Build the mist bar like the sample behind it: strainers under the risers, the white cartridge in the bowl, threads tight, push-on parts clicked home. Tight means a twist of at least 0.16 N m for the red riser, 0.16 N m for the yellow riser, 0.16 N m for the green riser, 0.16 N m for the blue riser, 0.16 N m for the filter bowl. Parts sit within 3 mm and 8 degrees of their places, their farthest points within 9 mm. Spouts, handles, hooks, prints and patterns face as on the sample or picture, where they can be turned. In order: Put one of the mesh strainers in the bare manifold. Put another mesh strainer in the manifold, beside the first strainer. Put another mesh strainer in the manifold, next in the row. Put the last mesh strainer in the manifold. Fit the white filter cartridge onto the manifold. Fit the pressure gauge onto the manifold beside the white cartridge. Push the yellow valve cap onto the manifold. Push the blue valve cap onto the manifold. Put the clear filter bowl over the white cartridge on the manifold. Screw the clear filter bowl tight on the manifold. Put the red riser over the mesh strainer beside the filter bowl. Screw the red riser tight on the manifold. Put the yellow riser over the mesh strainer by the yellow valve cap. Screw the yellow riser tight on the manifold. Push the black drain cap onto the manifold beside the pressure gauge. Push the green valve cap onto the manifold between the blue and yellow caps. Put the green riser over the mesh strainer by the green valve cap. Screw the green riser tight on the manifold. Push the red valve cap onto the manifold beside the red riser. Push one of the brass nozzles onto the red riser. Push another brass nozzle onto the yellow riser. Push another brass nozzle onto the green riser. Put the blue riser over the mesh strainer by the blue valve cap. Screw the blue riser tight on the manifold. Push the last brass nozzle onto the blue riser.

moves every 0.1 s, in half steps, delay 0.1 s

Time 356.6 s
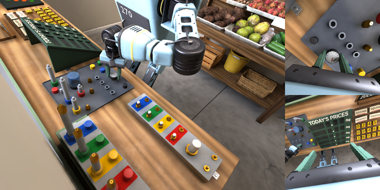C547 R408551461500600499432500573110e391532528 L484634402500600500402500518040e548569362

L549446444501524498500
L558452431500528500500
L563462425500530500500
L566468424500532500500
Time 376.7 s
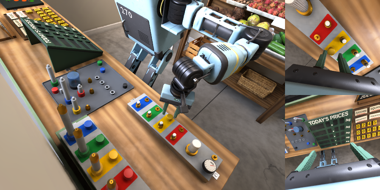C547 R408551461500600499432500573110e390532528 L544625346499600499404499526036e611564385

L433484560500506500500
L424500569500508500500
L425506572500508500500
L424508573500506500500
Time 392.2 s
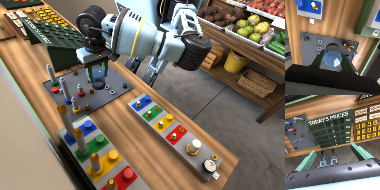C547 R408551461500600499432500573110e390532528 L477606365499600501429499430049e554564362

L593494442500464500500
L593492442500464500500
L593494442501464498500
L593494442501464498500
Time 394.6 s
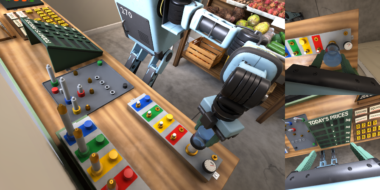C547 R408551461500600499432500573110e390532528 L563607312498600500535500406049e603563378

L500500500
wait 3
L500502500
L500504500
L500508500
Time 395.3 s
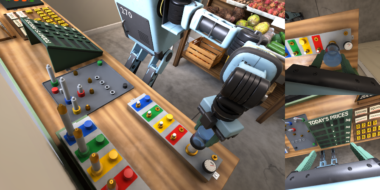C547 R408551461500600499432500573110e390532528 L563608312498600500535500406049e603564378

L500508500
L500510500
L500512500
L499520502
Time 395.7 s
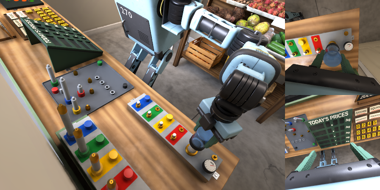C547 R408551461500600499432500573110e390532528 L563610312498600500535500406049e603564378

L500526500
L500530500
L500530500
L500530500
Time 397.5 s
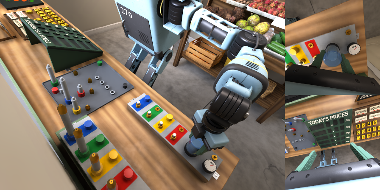C547 R408551461500600499432500573110e390532528 L562623312498600500507500400049e603565378

L500502500498606499500
L500502500498608499500
L500502500498608499500
L500502500497608501500
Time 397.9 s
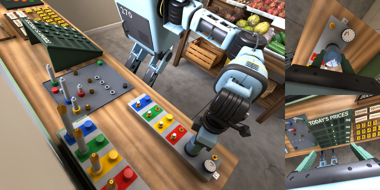C547 R408551461500600499432500573110e390532528 L562623312498600500436499423049e603565378

L500502500497608501500
L500502500497608501500
L500502500497608501500
L500502500499608502500
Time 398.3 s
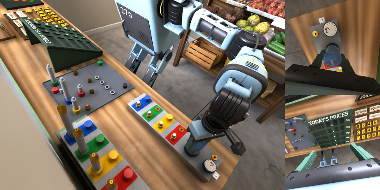C547 R408551461500600499432500573110e390532528 L562623312498600500400498492049e603565378

L500502500500608500500
L500502500500606500500
L500502500500606500500
L500502500500608500500
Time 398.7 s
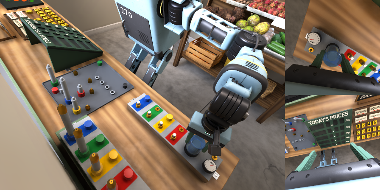C547 R408551461500600499432500573110e390532528 L562623312498600500424499565049e603565378

L500502500499608502500
L500502500499608502500
L500502500498608499500
L500502500498606499500
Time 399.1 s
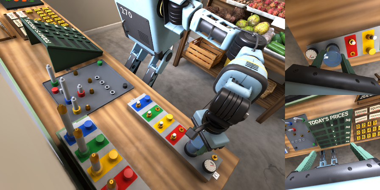C547 R408551461500600499432500573110e390532528 L562623312498600500484500599049e603565378

L500502500498606499500
L500502500497608501500
L500502500497608501500
L500502500497608501500
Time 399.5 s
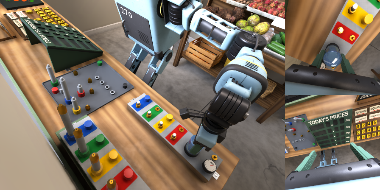C547 R408551461500600499432500573110e390532528 L562623312498600500567501575049e603566378

L500502500497608501500
L500502500497602501500
L500502500499572502500
L500502500499542502500
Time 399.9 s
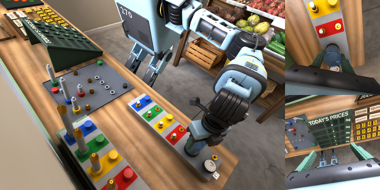C547 R408551461500600499432500573110e390532528 L562623312499600500600501509049e603566378

L500502500499526502500
L500502500499524502500
L500502500499524502500
L500502500499520502510
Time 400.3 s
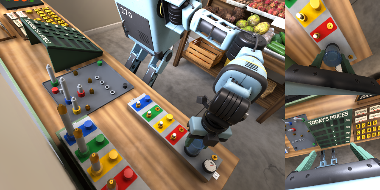C547 R408551461500600499432500573110e390532528 L562623312499600500599501488049e603566378

L500502500499512502507
hold
hold
L498500499500496500500
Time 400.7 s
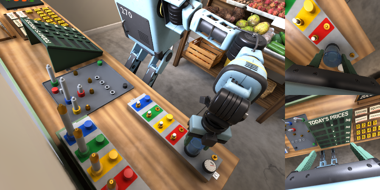C547 R408551461500600499432500573110e390532528 L562623312498600500598502481056e603566378

L498500499500470500500
L500498500500442500500
L502500501500416500500
L500500500500398500500
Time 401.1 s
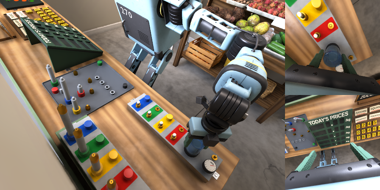C547 R408551461500600499432500573110e390532528 L562623312498600499600502510056e603566378

L500500500500390500500
L500500500502390501500
L500500500502390501500
L500500500500390500500
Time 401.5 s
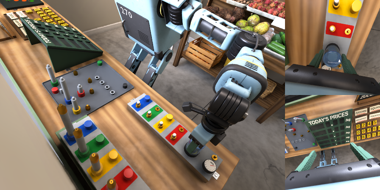C547 R408551461500600499432500573110e390532528 L562623312498600500562501578056e603566378

L500500500500390500500
L500500500500390500500
L500500500502390501500
L500500500502390501500
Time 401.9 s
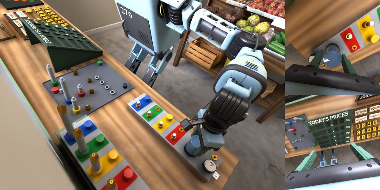C547 R408551461500600499432500573110e390532528 L562623312498600499486500599056e603566378

L500500500500390500500
L500500500500390500500
L500500500500390500500
L500500500502390501500
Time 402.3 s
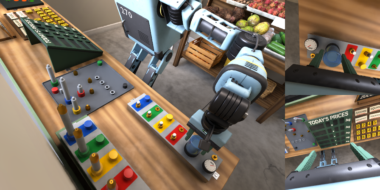C547 R408551461500600499432500573110e390532528 L562623312498600499419499558056e603566378

L500500500502392501500
L500500500500390500500
L500500500500390500500
L500500500500390500500
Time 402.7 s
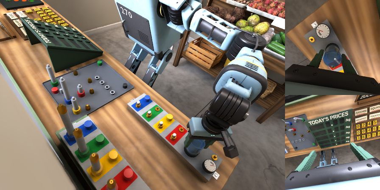C547 R408551461500600499432500573110e390532528 L562623312498600499402498481056e603566378

L500500500500390500500e501498498
L500500500500390500500
L500500500501390503500
L500502500502390501500
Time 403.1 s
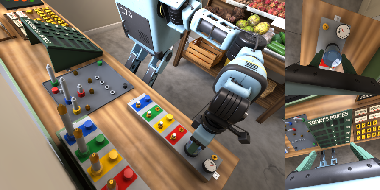C547 R408551461500600499432500573110e390532528 L562623312498600499446499416056e603566378

L501500498500390500500
L500500500500394500500
L500498500500406500500
L500500500500426500500
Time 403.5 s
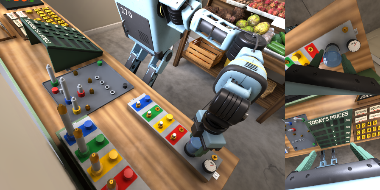C547 R408551461500600499432500573110e390532528 L562623312498600499514500401056e603566378

L500500500500456500500
L500500500
hold
L500500500500502500491
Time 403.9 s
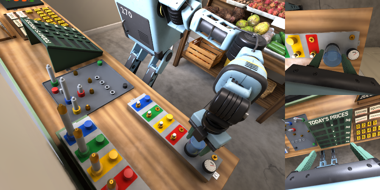C547 R408551461500600499432500573110e390532528 L562623312498600499548500412056e603566378

hold
hold
L500500500500500500496
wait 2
L500500500500528500500
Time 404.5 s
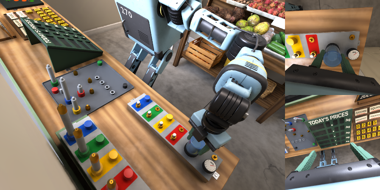C547 R408551461500600499432500573110e390532528 L562623312498600499547500412049e603566378

L500500500500560500500
L500502500500586500500
L500502500500602500500
L500502500500610500500
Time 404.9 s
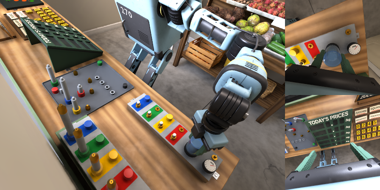C547 R408551461500600499432500573110e390532528 L562623312498600500501500400049e603566378

L500500500498610499500
L500500500498610499500
L500500500498610499500
L500500500498610499500
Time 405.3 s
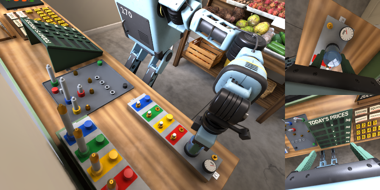C547 R408551461500600499432500573110e391532528 L562623312498600500428499431049e603566378

L500500500498610499500
L500500500499610502500
L500500500499610502500
L500500500499610502500
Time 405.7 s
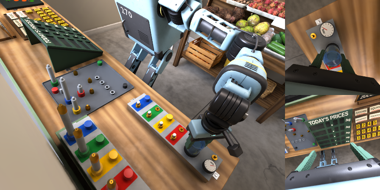C547 R408551461500600499432500573110e390532528 L562623312498600500400498504049e603566378

L500500500499610502500
L500500500499610502500
L500500500499610502500
L500500500499610502500
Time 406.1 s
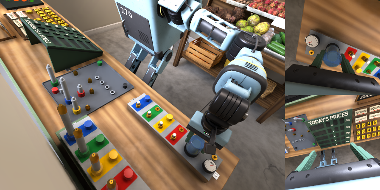C547 R408551461500600499432500573110e390532528 L562623312498600500434499575049e603566378

L500500500500610500500
L500500500500610500500
L500500500498610499500
L500500500498610499500
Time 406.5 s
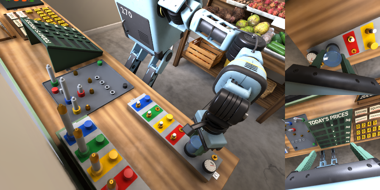C547 R408551461500600499432500573110e391532528 L562623312498600500499500600049e603567378

L500500500499610502500
L500500500499610502500
L500500500497610501500
L500500500497610501500
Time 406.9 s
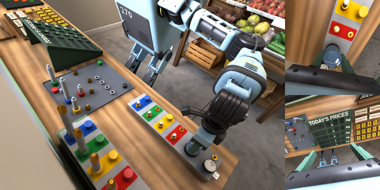C547 R408551461500600499432500573110e390532528 L562623312498600500572501569049e603567378

L500500500497608501500
L500500500497596501500
L500500500499576502510
L500500500499544502507
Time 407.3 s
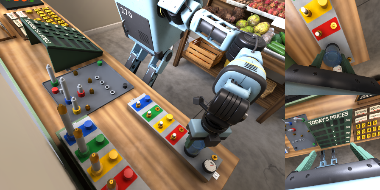C547 R408551461500600499432500573110e390532528 L562623312499600500600501493049e603567378

hold
hold
L500500500500494500500
L500500500500470500500
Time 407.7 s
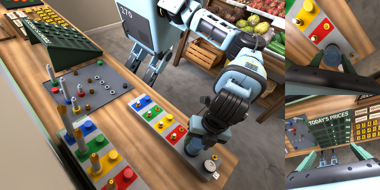C547 R408551461500600499432500573110e390532528 L562623312498600499598502480056e603566378

L498500499500442500500
L500500500500416500500
L500500500500398500500
L500500500502392501500
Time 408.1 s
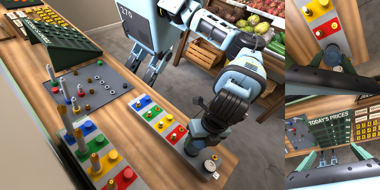C547 R408551461500600499432500573110e390532528 L562623312498600499596502528056e603566378

L500500500502390501500
L500500500500390500500
L500500500500390500500
L500500500502390501500
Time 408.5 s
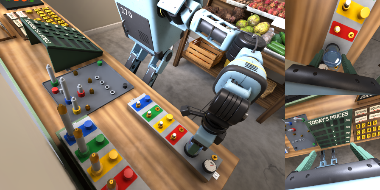C547 R408551461500600499432500573110e390532528 L562623312498600499546502589056e603567378

L500500500502390501500
L500500500500392500500
L500500500500390500500
L500500500502390501500
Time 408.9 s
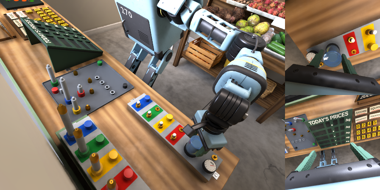C547 R408551461500600499432500573110e390532528 L562623312498600499467500595056e603567378

L500500500502390501500
L500500500500390500500
L500500500500390500500
L500500500500390500500
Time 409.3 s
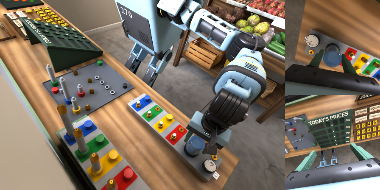C547 R408551461500600499432500573110e390532528 L562623312498600499409499541056e603567378

L500500500502390501500e501496498
L500500500502390501500
L501498498500390500500
L500502500500390500500
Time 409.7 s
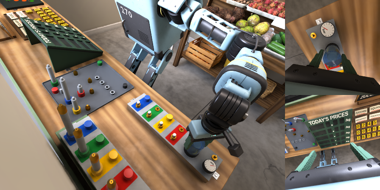C547 R408551461500600499432500573110e391532528 L562623312498600500408498462056e603566378

L500500500500390500500
L500500500500390500500
L500500500500390500500
L499500502499390502500
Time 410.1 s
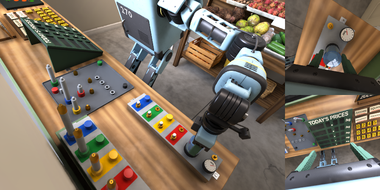C547 R408551461500600499432500573110e390532528 L562623312499600499464499407056e603567378

L500500500501394503500
L500500500502408501500
L500500500500426500500
L500500500500456500500
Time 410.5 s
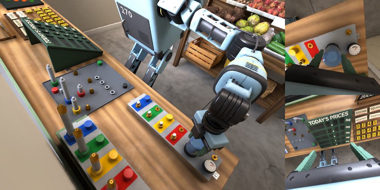C547 R408551461500600499432500573110e391532528 L562623312498600500529500404056e603567378

L500500500500484500500
hold
L500500500500500500490
hold
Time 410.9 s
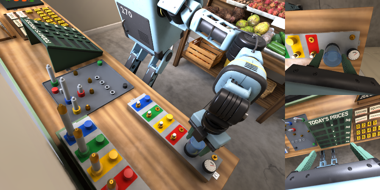C547 R408551461500600499432500573110e391532528 L562623312498600499547500412056e603566378

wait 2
L500500500500500500497
L500500500500500500497
L500500500500500500497
L500500500500500500497
hold
L500500500500506500500
L500500500500530500500
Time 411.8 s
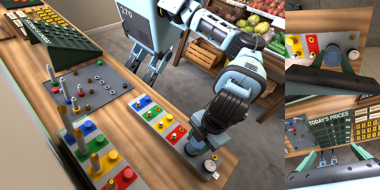C547 R408551461500600499432500573110e390532528 L562623312498600499547500412049e603566378

L500500500500558500500
L500500500500584500500
L500500500498602499500
L500500500498608499500
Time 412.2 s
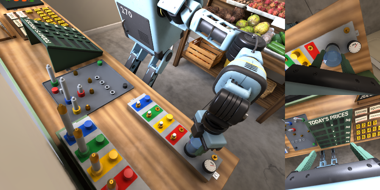C547 R408551461500600499432500573110e390532528 L562623312498600499490499400049e603567378

L500500500500610500500
L500500500498610499500
L500500500498610499500
L500500500500610500500
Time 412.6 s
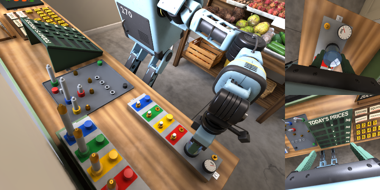C547 R408551461500600499432500573110e390532528 L562624312498600499421498438049e603567378

L500500500500610500500
L500500500500610500500
L500500500500610500500
L500500500498610499500
